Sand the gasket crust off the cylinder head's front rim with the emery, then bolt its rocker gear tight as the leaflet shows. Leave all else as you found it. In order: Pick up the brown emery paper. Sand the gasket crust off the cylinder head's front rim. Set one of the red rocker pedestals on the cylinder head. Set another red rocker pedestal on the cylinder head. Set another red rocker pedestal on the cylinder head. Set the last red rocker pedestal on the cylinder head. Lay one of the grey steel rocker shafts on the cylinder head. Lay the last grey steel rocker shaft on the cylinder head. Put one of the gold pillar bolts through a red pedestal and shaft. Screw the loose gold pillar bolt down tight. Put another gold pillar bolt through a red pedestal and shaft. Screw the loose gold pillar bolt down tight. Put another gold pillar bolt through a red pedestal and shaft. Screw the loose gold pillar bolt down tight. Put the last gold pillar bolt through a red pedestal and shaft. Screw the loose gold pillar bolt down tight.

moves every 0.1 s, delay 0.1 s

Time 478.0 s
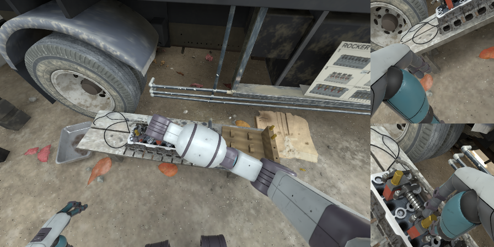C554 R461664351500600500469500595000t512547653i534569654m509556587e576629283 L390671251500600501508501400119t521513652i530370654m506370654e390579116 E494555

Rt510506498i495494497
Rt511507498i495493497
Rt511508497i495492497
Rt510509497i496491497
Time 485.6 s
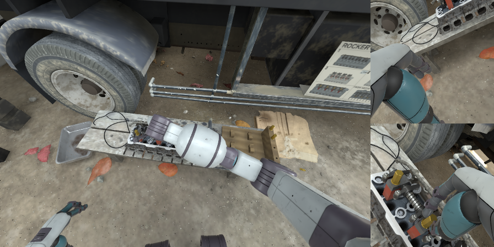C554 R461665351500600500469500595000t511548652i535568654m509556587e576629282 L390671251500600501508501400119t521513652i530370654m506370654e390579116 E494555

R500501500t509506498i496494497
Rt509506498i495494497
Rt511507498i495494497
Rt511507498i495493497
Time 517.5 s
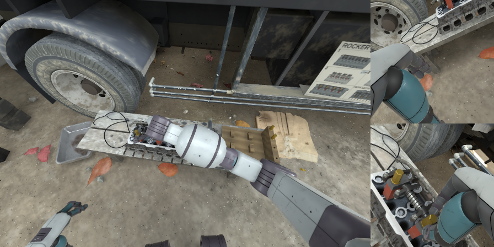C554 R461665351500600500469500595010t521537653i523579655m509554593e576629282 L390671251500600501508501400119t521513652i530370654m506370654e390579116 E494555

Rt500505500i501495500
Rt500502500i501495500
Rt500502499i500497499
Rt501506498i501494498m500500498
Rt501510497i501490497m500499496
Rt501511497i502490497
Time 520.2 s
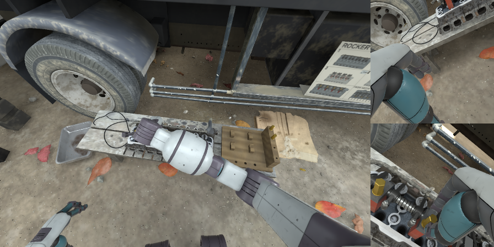C554 R461666351499600500512500599002t519541653i525573654m509556579e562635276 L390671251500600501508501400119t521513652i530370654m506370654e390579116 E494555

hold
hold
hold
hold
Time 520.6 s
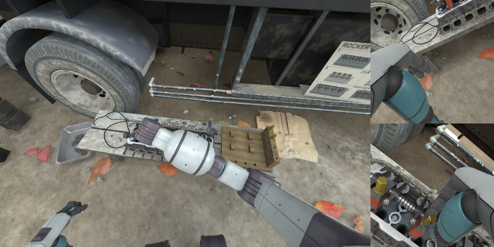C554 R461666351499600500504500600002t522541653i525573655m509556579e563635275 L390671251500600501508501400119t521513652i530370654m506370654e389579116 E494555

Rt501505499i500496499
Rt501500500i500499500
Rt500499500i500501500
hold
Rt500499500i500501500
Ri500501500
Rt500498500i500503500
Rt500498500
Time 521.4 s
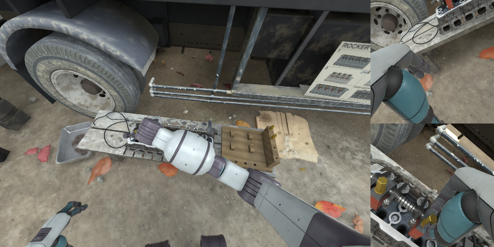C554 R461666351499600500504500600006t522539653i524575655m509556579e564635276 L390671251500600501508501400119t521513652i530370654m506370654e390579116 E494555

Ri500501500
Ri499502500m500499506
Rm500500507
Ri499502500m500500507
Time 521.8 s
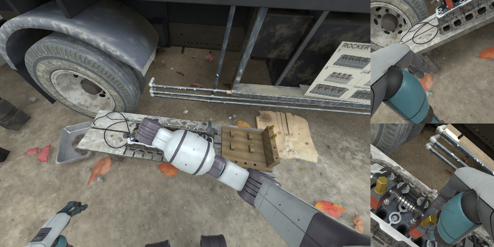C554 R461666351499600500504500600008t521537653i524577655m509555580e564635275 L390671251500600501508501400119t521513652i530370654m506370654e390579116 E494555

Rm500500503
Rm500500503
hold
Rm500500503
Rm499500503
R500500500500499500500t500499500
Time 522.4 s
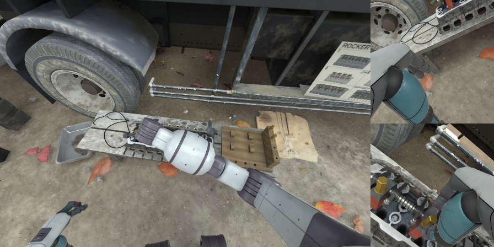C554 R461666351499600500504500600009t521537653i523579655m509555588e564635276 L390671251500600501508501400119t521513652i530370654m506370654e390579116 E494555

Rm500500503
R500500500500499500500m500500502
R500500500500499500500m500500502
hold
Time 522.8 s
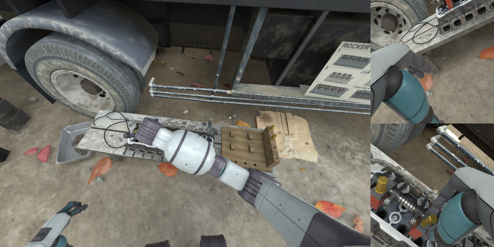C554 R461666351499600500502500600010t521537653i523579655m509555592e564635276 L390671251500600501508501400119t521513652i530370654m506370654e390579116 E494555

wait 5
Rt500502500i500497500
Rt500504500i500495500
hold
Rt500504500i501495500
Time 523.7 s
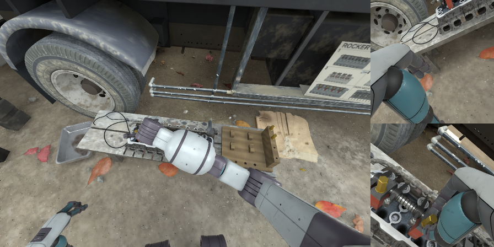C554 R461666351499600500502500600007t521538653i523577655m508555592e564635276 L390671251500600501508501400119t521513652i530370654m506370654e390579116 E494555

Rt500501500i501495500
Rt500499500i500499500
Rt500503499i500496498m500499499
Rt501508498i501492497m500499496
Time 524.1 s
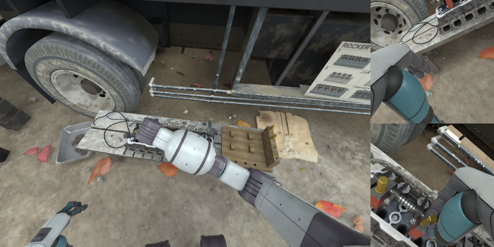C554 R461665351499600500502500600004t521539653i524574656m508555593e564635276 L390671251500600501508501400119t521513652i530370654m506370654e390579116 E494555

Rt501510497i502490496
Rm500500496
Rt501509498m500500496
Rm500500496
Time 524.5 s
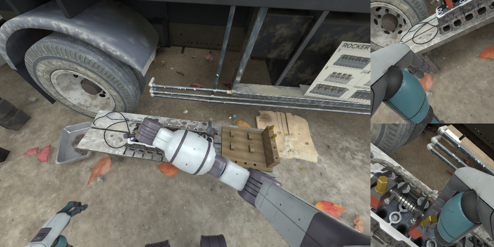C554 R461666351499600500502500600002t522541653i524573654m508554589e564635276 L390671251500600501508501400119t521513652i530370654m506370654e390579116 E494555

Rm500500496
Rm500500496
hold
Rm500500496
